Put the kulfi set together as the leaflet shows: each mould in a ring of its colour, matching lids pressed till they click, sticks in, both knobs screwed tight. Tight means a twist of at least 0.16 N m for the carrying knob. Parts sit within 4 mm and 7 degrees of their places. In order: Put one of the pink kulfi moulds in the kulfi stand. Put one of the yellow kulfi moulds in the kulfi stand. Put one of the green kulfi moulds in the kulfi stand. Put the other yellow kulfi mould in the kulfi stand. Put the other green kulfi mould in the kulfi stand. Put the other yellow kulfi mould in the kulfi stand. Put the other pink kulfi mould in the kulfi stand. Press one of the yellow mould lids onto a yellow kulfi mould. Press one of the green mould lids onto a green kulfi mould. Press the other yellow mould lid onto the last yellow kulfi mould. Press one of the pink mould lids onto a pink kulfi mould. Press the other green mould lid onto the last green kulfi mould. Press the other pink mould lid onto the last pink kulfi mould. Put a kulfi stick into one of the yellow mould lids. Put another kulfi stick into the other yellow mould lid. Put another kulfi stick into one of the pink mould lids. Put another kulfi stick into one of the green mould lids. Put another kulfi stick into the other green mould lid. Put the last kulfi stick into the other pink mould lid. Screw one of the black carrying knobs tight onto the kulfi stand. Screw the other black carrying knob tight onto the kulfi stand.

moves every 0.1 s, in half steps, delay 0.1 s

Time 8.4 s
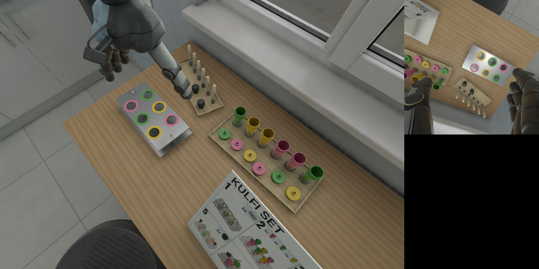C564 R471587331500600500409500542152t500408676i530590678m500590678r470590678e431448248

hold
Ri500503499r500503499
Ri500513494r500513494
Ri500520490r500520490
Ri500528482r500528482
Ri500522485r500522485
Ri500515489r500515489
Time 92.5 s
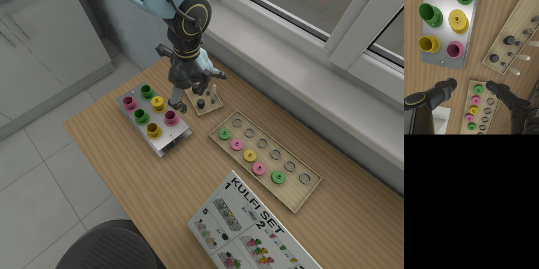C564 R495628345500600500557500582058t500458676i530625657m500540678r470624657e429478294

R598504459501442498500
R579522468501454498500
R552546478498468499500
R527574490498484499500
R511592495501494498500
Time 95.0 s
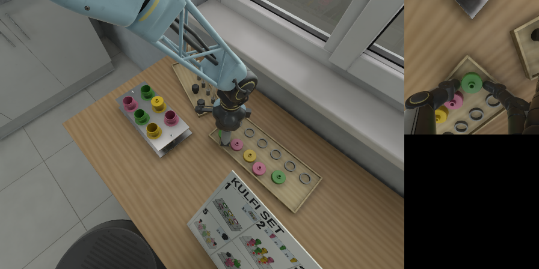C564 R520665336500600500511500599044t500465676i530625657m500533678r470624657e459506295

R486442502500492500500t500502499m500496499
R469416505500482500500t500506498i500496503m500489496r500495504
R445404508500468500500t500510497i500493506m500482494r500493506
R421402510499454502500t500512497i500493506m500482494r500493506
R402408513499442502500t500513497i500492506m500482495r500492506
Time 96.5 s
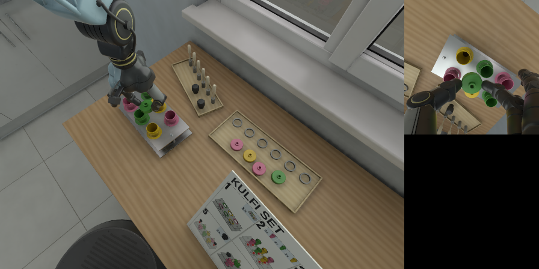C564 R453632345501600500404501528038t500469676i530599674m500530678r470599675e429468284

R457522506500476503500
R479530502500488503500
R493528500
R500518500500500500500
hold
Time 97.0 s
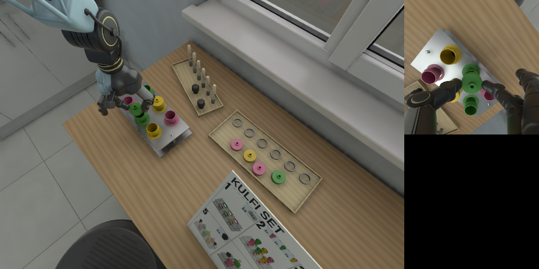C564 R445638346500600500401500511038t500469676i530595676m500530678r470598675e428470287

hold
hold
R503512502501500506500
R505524503501500508500
R506530502500500507500
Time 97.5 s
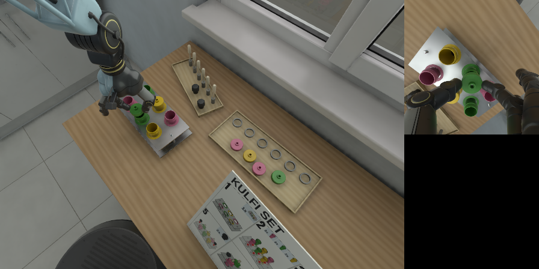C564 R445640347498600500401498512038t500469676i530595676m500530678r470598675e429471287

R500526500
R497520500
R500516500
R503512500
R500508500
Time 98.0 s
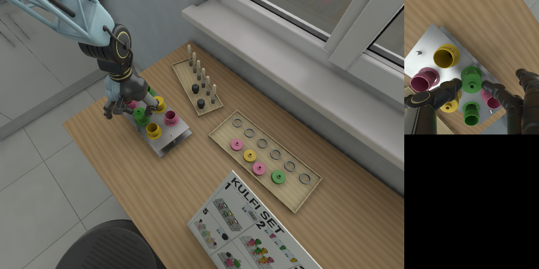C564 R445646347496600500401496512038t500469676i530595676m500530678r470598675e434476290

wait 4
Rt500518494i500502499m500472490
R500506500t500526490m500460482
R500510500t500527490i500501500m500459482
R501514498t500527490i500499501m500459482r500499500
R500518497
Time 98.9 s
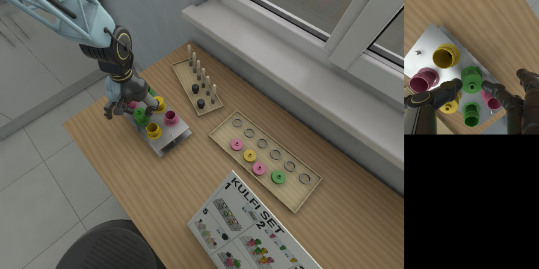C564 R445646347496600500401496512037t500470675i530596675m500530677r470598675e434477290

R500520497r500498500
R498520499500500500500i500499500r500497501
hold
hold
hold
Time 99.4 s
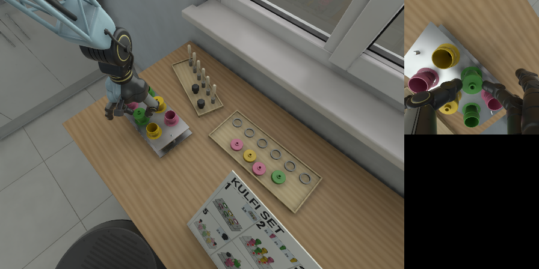C564 R445647347496600501401496511037t500470675i530595676m500530677r470595676e435477290

R500508497t500514496m500478493
R500502497t500501500m500499500r500501500
R500502500t500499500m500500501
Rm500499500
Rt500499500m500499500
R500500497t500499500m500500499r500499500
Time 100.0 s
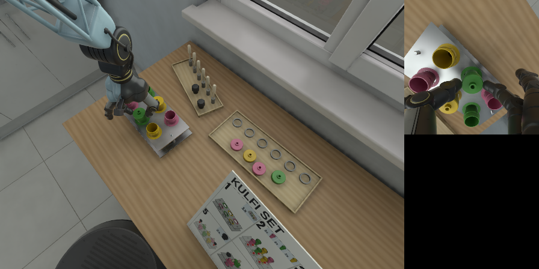C564 R445647347496600501401496512041t500469675i530595676m500533678r470596676e435477290

R500488497t500495500i500502499m500504500r500501499
R500472500t500490500i500514492m500508500r500515492
R506456499t500489500i500520489r500517491
R513450495t500494500i500520488m500504500r500516490e490468473
R534466487i500514491r500515489
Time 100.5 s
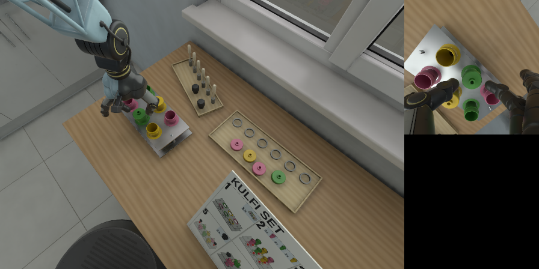C564 R445641347496600501401496511054t500461675i530606670m500539678r470606671e434473287

R554484482500498500500i500511491r500513490
R581498472r500510492
R599500465498496499500i500505495r500505496
R608500462
R611502461500496497500i500502499
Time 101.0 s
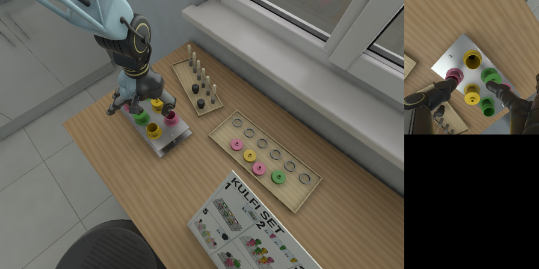C564 R462637341496600500401496510058t500459675i530623658m500540678r470623658e441472280

R612502460r500501499
R612500460501496498500
R611500462
R612500460500498497500e547520469
R611500462500496497500e543520471
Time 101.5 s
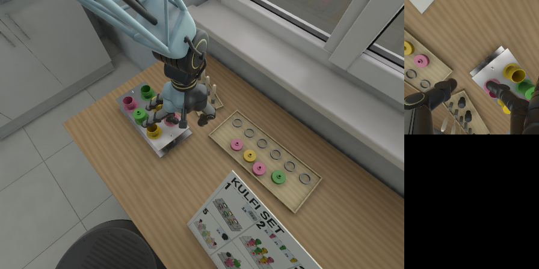C564 R489637332497600500400497506058t500459675i530625657m500540678r470625657e457476269

R610500460
R612506460500498497500
R612516460500496497500
R607540464
R600562466501498498500
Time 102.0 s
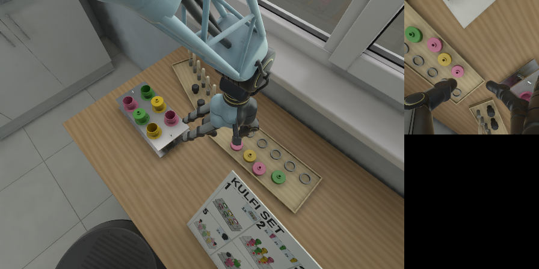C564 R521638320498600499400498503058t500459675i530625657m500540678r470625657e470484261

R581578472502498497500
R558582480501498496500
R530564489
R512542497
R503518500
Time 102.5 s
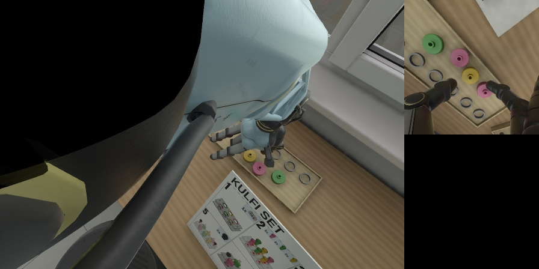C564 R540656314499600499400499501058t500458675i530625657m500540678r470625657e484502259

hold
hold
hold
R496514499t500501500m500499500
R494530501t500504500m500495500
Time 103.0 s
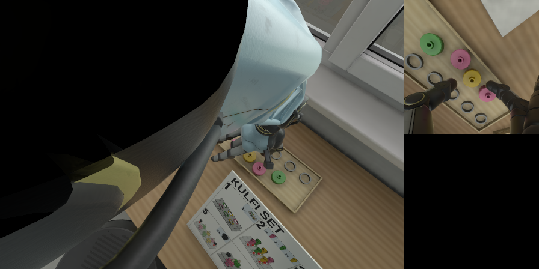C564 R541659314500600500400500501058t500458675i530625657m500540678r470625657e484503260

R496536502
R499530502t500504500m500495500
R500516500t500504500m500495500
Rt500504500m500495500
Rt500504501
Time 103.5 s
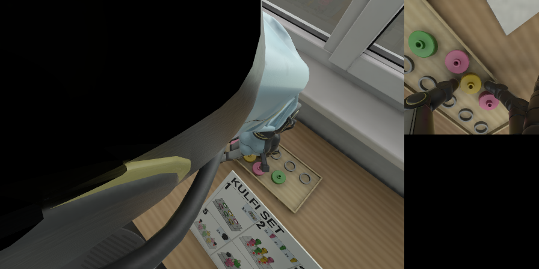C564 R540665314500600500400500501049t500462675i530625657m500535678r470625656e486508261

Rt500504500
Rt500504500m500495500
R500502500t500505500
R500490500
R497470500t500505500m500495500
R480434503t500503499i500499500m500494498r500498502e473444496
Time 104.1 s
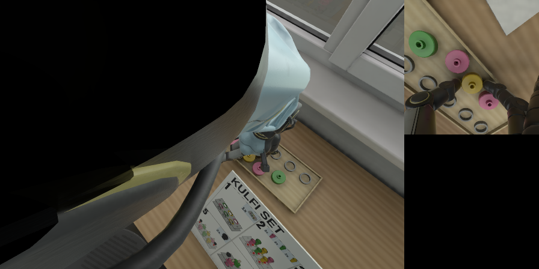C564 R540665314500600500400500501042t500467676i530625657m500533678r470625657e486507261

R461406509t500507498i500496504m500487497r500493506e456418496
R432394516500502500500t500511496i500492507m500481494e441402497
R409396521i500491507m500483495r500492506e430400499
R389408524499504502500t500512497i500491507m500482495r500492506e423406504
R379428529499504502500i500493505r500492506e421418510
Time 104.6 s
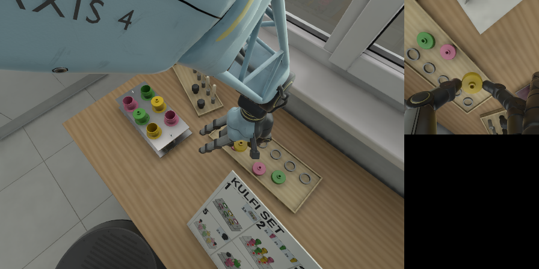C564 R527642317501600500400501502040t500468675i530617664m500531678r470618662e473486260

R374458528499504502500i500494504r500492505e430438519
R375484526499504502500r500492505e437456526
R377496528499504502500i500495503r500492505e439468530
R376500529499504502500i500495503r500492505e440474533
R374500528499504502500i500495503r500492505e440476533
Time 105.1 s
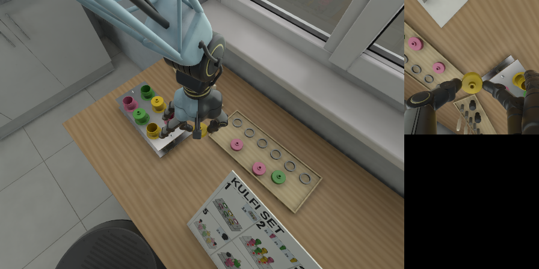C564 R495632324501600500400501506039t500469676i530608670m500531678r470606670e454470265

R378498526500504503500i500496502r500493504e438478532
R387500525500504503500e442482530
R397500524499504502500i500497501
R420510519i500497501
R447520512i500496502
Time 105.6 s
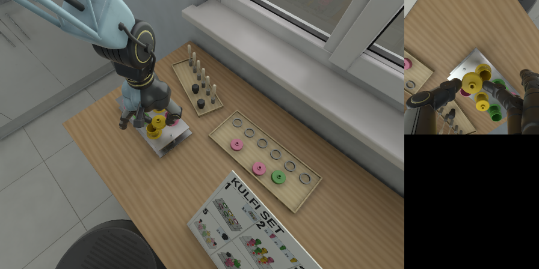C564 R464632331500600500401500510039t500469676i530602673m500531678r470598676e438465274

R475528504i500495502
R492530501
R498520499
hold
R500500500
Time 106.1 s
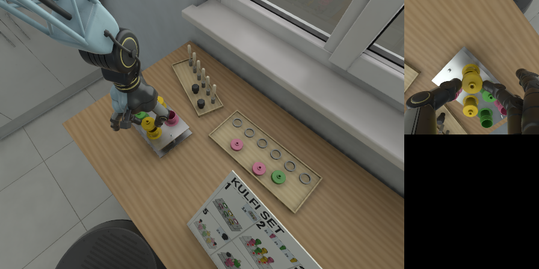C564 R457638332500600500401500510039t500469676i530595676m500531678r470597676e436468279

hold
hold
hold
R504512501
R506524502
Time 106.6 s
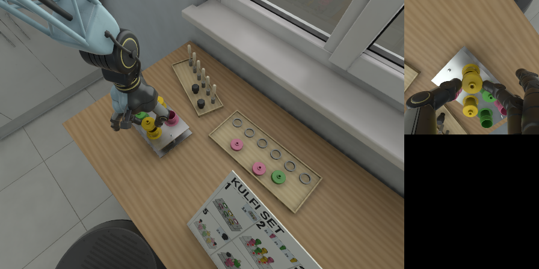C564 R457638332500600500401500510039t500469676i530595676m500531678r470597676e436468279

R504530501500502500500
R502528501
R500522500
R500518500
R500512500
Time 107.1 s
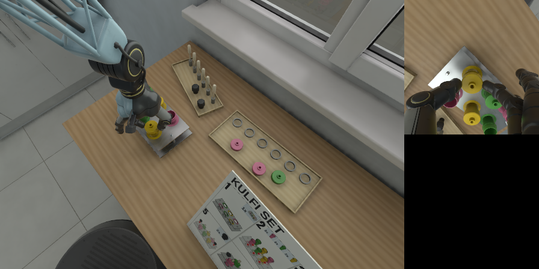C564 R458645333500600500401500511039t500469676i530595676m500531678r470597676e438472283

R498508499
hold
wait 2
R500504500t500519494i500502499m500471490r500501499
R500506500t500527490m500460483
R500508500i500501500m500459482r500500499
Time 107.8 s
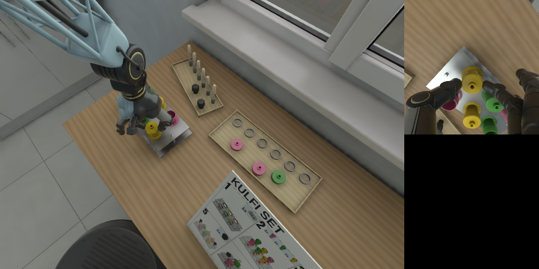C564 R458647333500600500401500511039t500469675i530596676m500531678r470597675e439474284

R500512497t500527489i500499500m500459482r500498501
R500516497t500527490i500498501r500497501
R500518497
hold
hold
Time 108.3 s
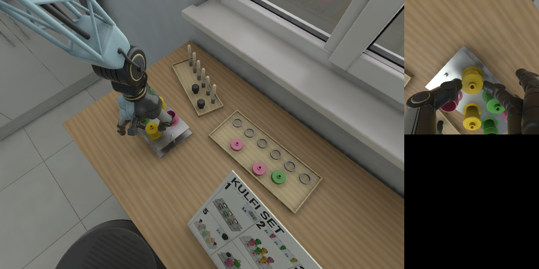C564 R458648333500600500401500511036t500470675i530595676m500530676r470595676e439474285

hold
hold
R498504496t500514496m500479494
R498500496t500501500m500499500
R500500497t500499500m500499500
Rm500499500
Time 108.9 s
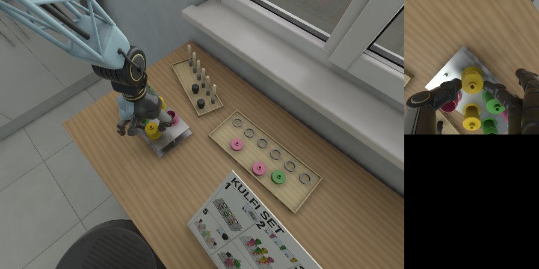C564 R458648333500600500401500511039t500469675i530595676m500532677r470595676e439474284

Rt500499500m500499500
R500498500m500499500
R500484500t500495500i500502499m500503500r500502499
R501468498t500490500i500515492m500508500r500515492
R507454497t500488500i500520489m500509500r500520489
R520450497500502500500t500493500i500522486m500505500r500517490
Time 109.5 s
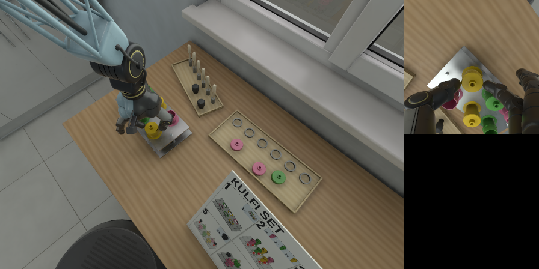C564 R458645333500600500401500511047t500464675i530598675m500535677r470598675e438472283

R546468494500506500500t500498501i500516489m500501501r500515490
R575488492500510500500i500510492r500512491
R603500487500514500500i500506495r500509493
R620500487500516500500i500503497r500504496e556524481
R626500485500516500500i500502498e557528479
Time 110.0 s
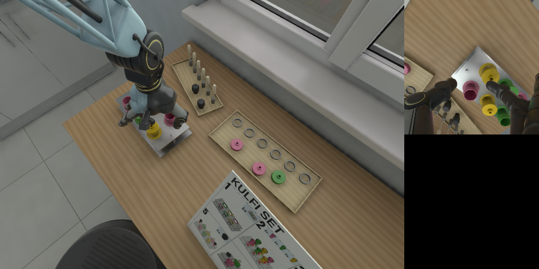C564 R472638331500600500402500518058t500458676i530622659m500540678r470623659e444470275

R628502486500516500500r500501499e558532480
R628502486500516500500r500505496e557534479
R626506485501516498500r500505496e557538482
R625524484501516498500r500503497e561552490
R621548486501516498500e564570499
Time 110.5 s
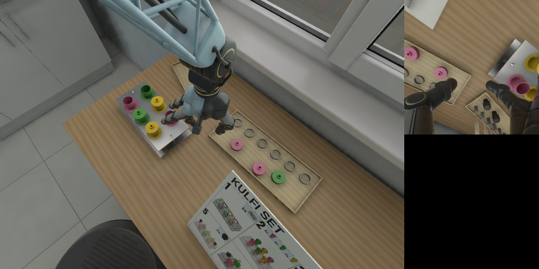C564 R506638327499600500405500532058t500459676i530624657m500540678r470625657e460479270

R599576489501512498500
R575586492501510498500r500503497
R542572496
R518548498
R503522500
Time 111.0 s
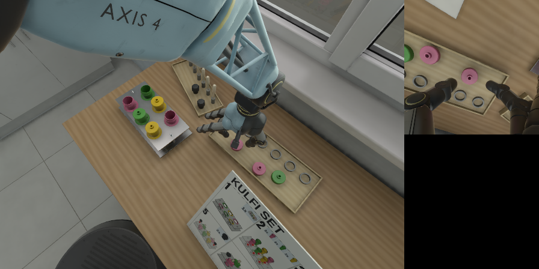C564 R530655324499600500409499542058t500459676i530624657m500540678r470622659e475499271

hold
Rr500503497
hold
hold
hold
R498516503t500504500m500496500r500502498
